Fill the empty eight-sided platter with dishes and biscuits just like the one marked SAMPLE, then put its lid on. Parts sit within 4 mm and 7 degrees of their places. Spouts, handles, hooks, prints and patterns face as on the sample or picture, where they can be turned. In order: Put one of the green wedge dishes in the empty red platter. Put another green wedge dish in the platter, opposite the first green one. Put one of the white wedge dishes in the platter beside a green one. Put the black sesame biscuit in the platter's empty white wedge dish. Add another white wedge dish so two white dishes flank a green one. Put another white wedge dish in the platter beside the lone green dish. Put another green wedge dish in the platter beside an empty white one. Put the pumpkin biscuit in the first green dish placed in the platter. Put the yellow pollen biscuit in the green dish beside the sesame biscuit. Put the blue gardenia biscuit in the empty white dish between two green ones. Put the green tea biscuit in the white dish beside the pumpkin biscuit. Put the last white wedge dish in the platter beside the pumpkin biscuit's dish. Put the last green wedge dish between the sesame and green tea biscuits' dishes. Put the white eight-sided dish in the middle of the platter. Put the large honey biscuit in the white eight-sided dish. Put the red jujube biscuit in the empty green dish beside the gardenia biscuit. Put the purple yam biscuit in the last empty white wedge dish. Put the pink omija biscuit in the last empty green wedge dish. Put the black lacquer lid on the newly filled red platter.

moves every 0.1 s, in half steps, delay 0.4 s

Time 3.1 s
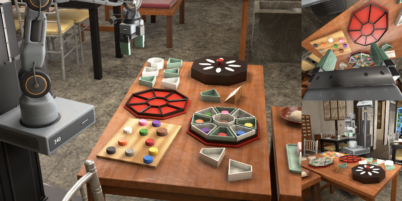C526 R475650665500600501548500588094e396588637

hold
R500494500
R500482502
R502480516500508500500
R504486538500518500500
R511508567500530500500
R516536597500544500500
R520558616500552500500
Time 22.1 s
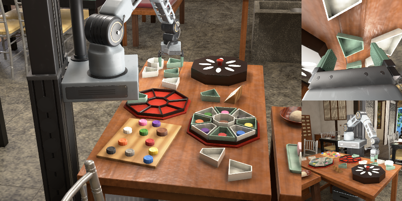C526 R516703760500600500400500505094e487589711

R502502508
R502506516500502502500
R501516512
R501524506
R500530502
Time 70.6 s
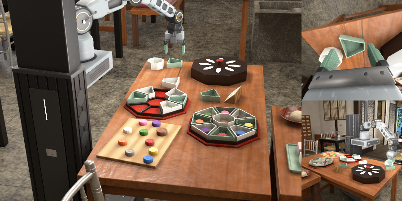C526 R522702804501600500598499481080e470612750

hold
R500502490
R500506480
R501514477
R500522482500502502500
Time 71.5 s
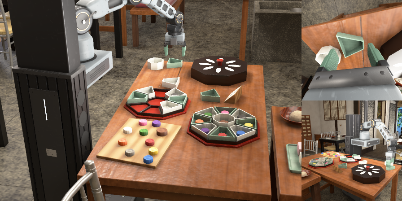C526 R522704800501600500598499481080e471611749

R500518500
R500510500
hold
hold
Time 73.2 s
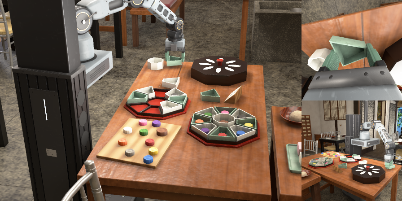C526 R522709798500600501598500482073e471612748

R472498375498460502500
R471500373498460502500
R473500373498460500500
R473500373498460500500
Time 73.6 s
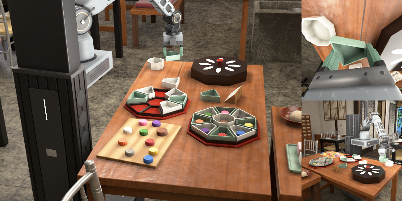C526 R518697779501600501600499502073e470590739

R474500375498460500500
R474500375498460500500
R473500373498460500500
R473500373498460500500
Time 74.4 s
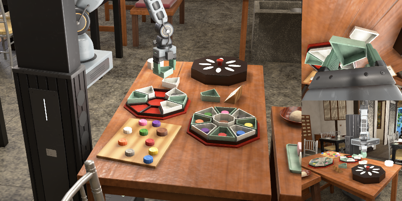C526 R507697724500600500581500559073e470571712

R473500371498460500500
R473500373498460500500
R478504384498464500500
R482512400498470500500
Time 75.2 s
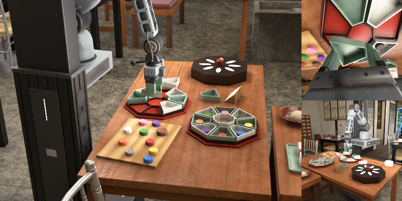C526 R496697671500600500534500594073e467568679

R502502500
hold
hold
hold
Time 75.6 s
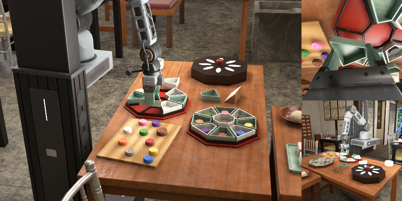C526 R494701660500600500524500597073e468571671

hold
R500502500
R498508500500500502500
R498520500
R500532500
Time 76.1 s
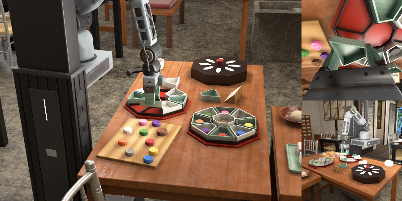C526 R494702660500600500524500597073e468572671

R502536500
R502534500500500500510
R500524500
R500512500
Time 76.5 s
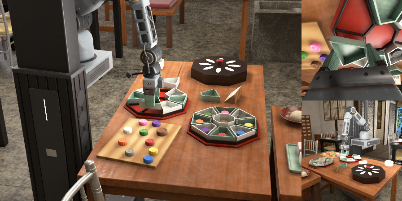C526 R494705660500600500524500597073e470573671

R500504500
hold
hold
hold
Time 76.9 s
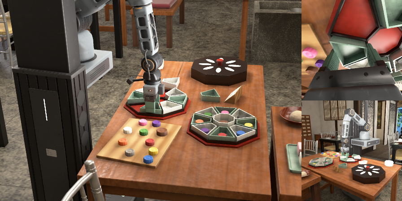C526 R494711660499600500524500597073e474579669

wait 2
R498490500
R498478498
R496456493500496502500
R492438481501490506500
R477446454502476516500
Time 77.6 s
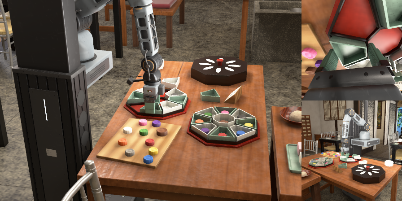C526 R494712660499600500524500597083e474580669

R464464424502460526462
R454484398500448535500
R447494383497440540500
R443498375491436541500
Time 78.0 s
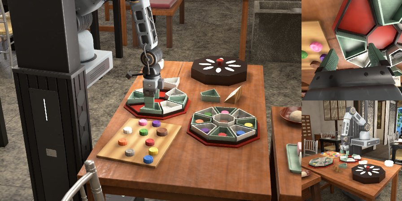C526 R493703659498600500520500598083e469573670

R444498371486436540500
R446498369480434539500
R450496368476436538500
R454498377474438532500
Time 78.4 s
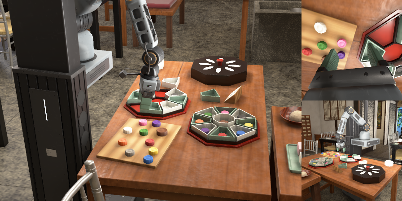C526 R484698638475597496484500599074e465573661

R460502388473444527500
R473512418480458519500
R484522448486472511500
R492520475491486504500
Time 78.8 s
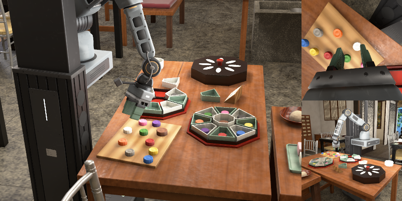C526 R472697611458585468440500580045e464580652

R498512492
hold
hold
hold
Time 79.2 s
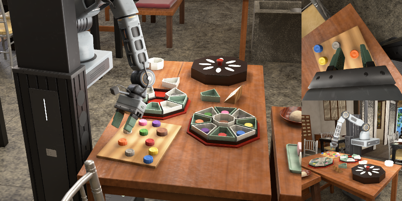C526 R466699592460572443418500557045e462585645

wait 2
R497502505500500502500
R498508509
R499518506
R500526502502500500497
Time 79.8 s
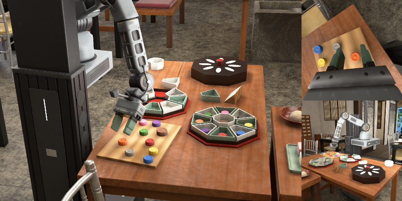C526 R466701591461571441417501555045e462587644

R500530500
R498530500
R500520500
R500510502500498500497
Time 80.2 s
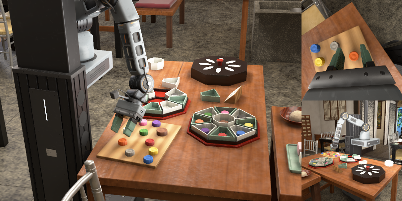C526 R465703592461571441417500555045e463588644

R500504502
R500502500500500500497
hold
R500498500500500500497
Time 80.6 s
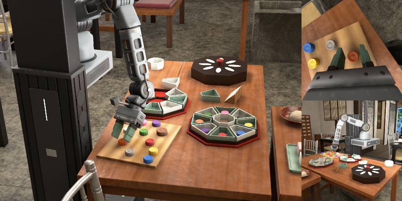C526 R465709592461571442417499555039e465593642

hold
R500500500500500500497
R500498500
R500490500
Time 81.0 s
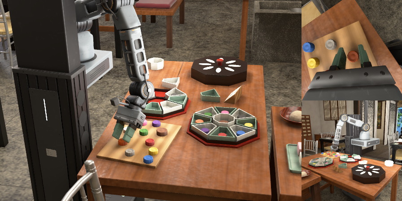C526 R465709592461571441416499555033e465594642

R500478502
R502456516500498500500
R504440534500496500500
R509446566500494500500
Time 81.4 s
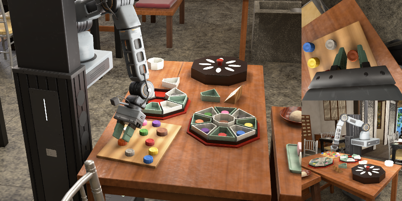C526 R465708592461571441416499555032e465593642

R511466594500490500500
R513486614498488500500
R516498624500486500500
R517502629500486500500
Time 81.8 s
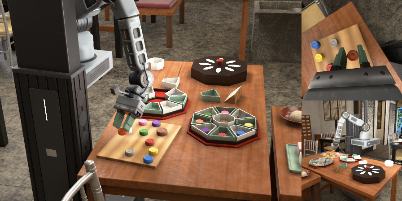C526 R466698598463571440415500553032e463585646

R516502628500488500500
R515502630500488500500
R514502628502486500500
R516502628502486500500
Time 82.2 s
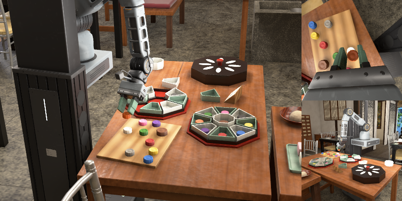C526 R469695623469571437410500544032e468577661

R517502629500486500500
R516504626500486502500
R515506622502488502500
R512516598502490500500
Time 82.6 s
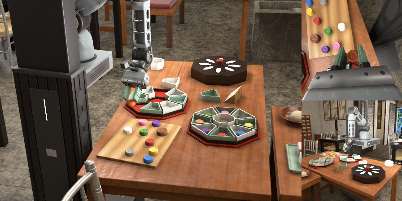C526 R472695650475571434406500535032e475576681

R510528570502494500500
R506526538
R504518516500498500500
hold
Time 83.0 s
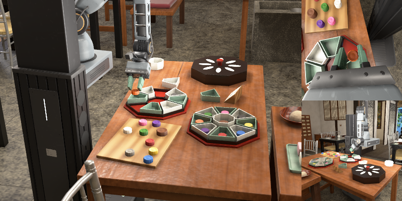C526 R475696676482570431403500526032e476576706

hold
hold
hold
hold
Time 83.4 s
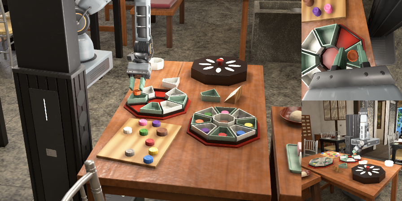C526 R476701683484570431403500523032e477581715

R502502500502502500500
R502504502
R502510502
R500516502
R500522500
R500524500
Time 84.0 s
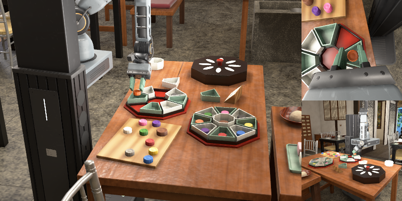C526 R476701683483571432403500524032e477581715

R498522500
R498518500500500502504
R498512500
R498506500
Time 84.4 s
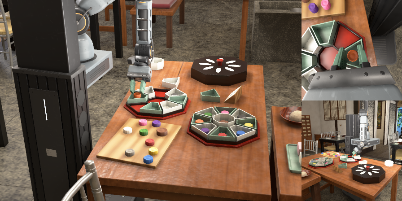C526 R476705683483571432403500524032e479584715

hold
hold
hold
hold
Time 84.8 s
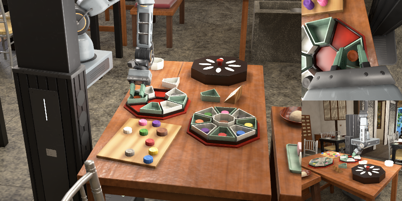C526 R476708684482571432403499524032e481588716

R500500500
R502498500
R502490500
R502478500
R500458498
R501442496500500498509
R503450477
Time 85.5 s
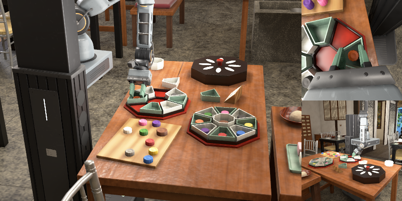C526 R476708684483571432403499524036e481588716

R507470451
R513488419
R515496392
R517498377
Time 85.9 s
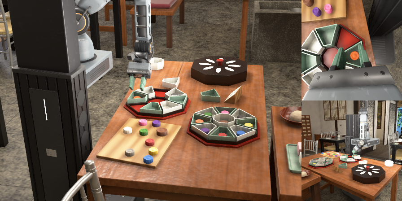C526 R476698683483571432403500524037e477580714

R521498374
R519500375
R519500373
R520500372
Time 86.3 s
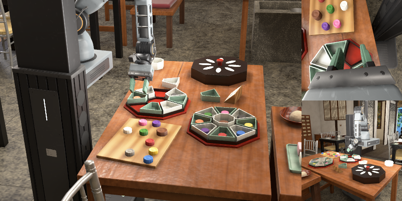C526 R479696663483571432403500524045e477576700

R520498370
R520498370
R520500372
R520500372498498500500
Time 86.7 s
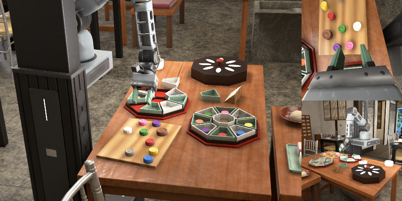C526 R483696636483571432403500524045e475577678

R520500370
R520500372
R518502381498500498500
R516512400
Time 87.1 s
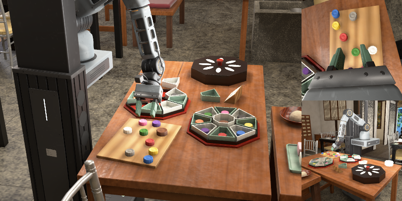C526 R488696609483571432403500524045e471580661

R514522425
R509524459
R505518485
hold
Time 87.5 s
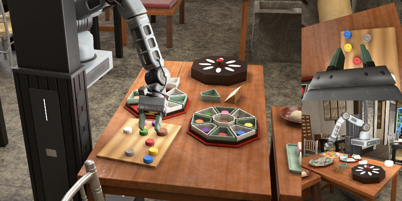C526 R492696582483571431403500524045e467588648

hold
hold
hold
hold
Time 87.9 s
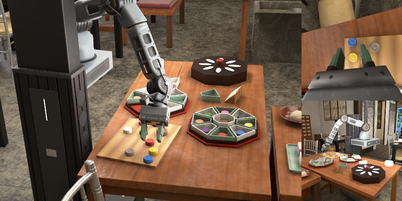C526 R493701574483571431403500524045e467595643

R505504503500498500500
R510508506500498502500
R507518505
R502526502500500500497
R498530500
R500528500
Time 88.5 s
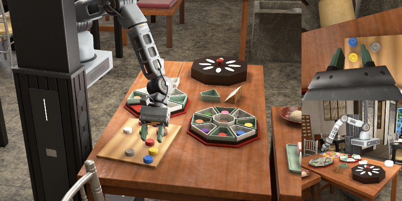C526 R494701574484571431403500523045e467596643

R500522500
R500512500500500500497
hold
R500500500500500500497
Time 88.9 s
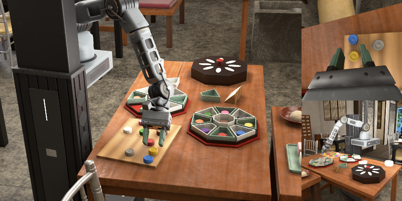C526 R494706575484571431403500523045e468600642

hold
R500500500500500500497
hold
R500498500500500500497
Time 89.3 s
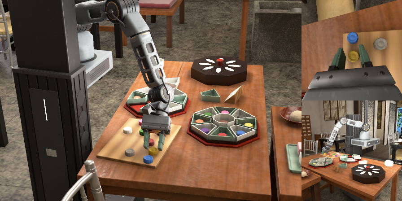C526 R494709575484571431403500523039e469603642

hold
R500490500
R501478504
R504456516
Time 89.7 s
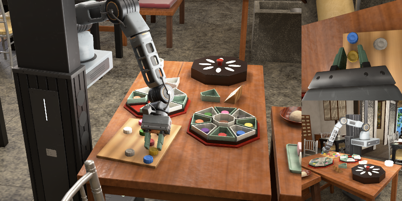C526 R494709575484571431403500523033e469603642

R507440533
R518446564
R527466592
R531484612
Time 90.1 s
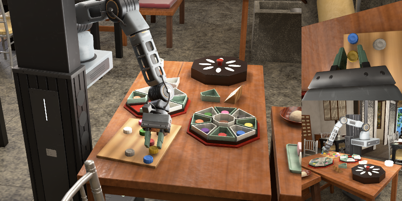C526 R495707575484571431403500523032e469600642

R534496622
R534502626
R534502626502500500500
R534500626
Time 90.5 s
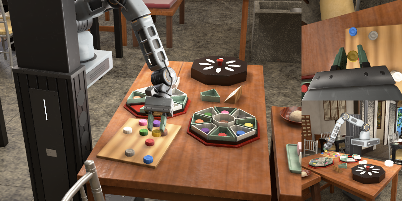C526 R498696588484571431403500523032e470589651

R534502626
R534502626
R534502624
R534500624
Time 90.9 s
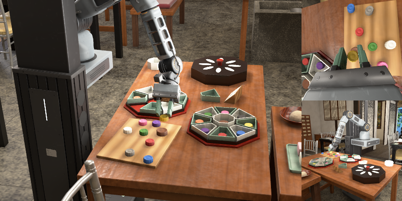C526 R505695615484571431403500523032e477585666

R534502626
R533506618
R529514602
R520522571
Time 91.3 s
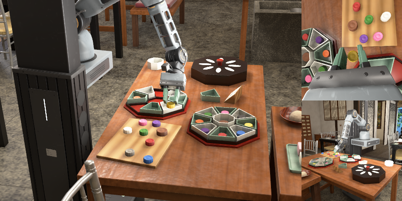C526 R512695641484571431403500523032e482584682

R512528542
R506522517
hold
hold
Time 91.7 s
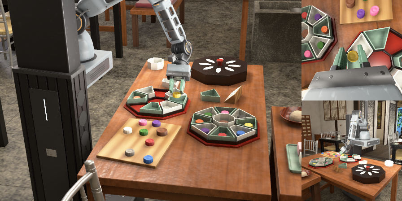C526 R519696666484571431403500523032e484587698

R500500500
hold
hold
hold
